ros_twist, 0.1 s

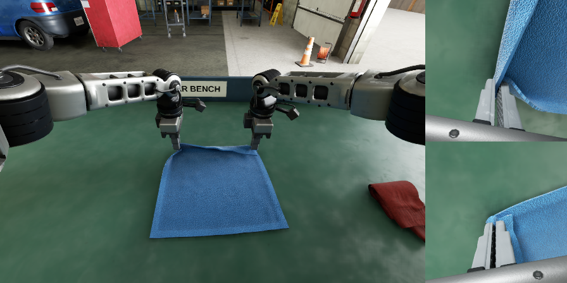R 571 -137 253, 0 0 -100, -100 1 0, 3. L 574 117 253, 0 0 -100, -100 1 0, 5. Base. Head 0 41. Camera 124 0 662, 75 0 -66, 0 -100 0

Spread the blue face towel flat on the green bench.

right_twist: {linear: {x: -0.001, y: 0.000, z: -0.021}, angular: {x: 0.00, y: 0.00, z: 0.00}}
right_gripper: {position: 0.001}
left_twist: {linear: {x: 0.004, y: 0.000, z: -0.020}, angular: {x: 0.00, y: 0.00, z: 0.00}}
left_gripper: {position: 0.000}
cmd_vel: {linear: {x: 0.000, y: 0.000}, angular: {z: 0.00}}
head: {pan: 0.00, tilt: 0.00}
